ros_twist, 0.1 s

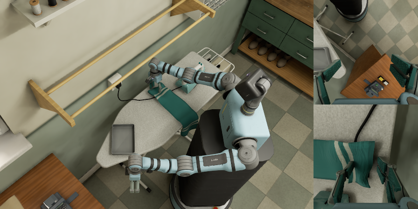R 405 -479 909, -10 10 -99, 70 -70 -14, 62. L 552 212 1057, 0 0 -100, 0 100 0, 120. Camera 568 733 2571, -8 -54 -84, -100 4 7

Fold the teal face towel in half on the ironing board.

right_twist: {linear: {x: -0.010, y: 0.006, z: -0.029}, angular: {x: 0.05, y: 0.04, z: 0.08}}
right_gripper: {position: 0.052}
left_twist: {linear: {x: 0.000, y: 0.000, z: 0.000}, angular: {x: 0.00, y: 0.00, z: 0.00}}
left_gripper: {position: 0.120}
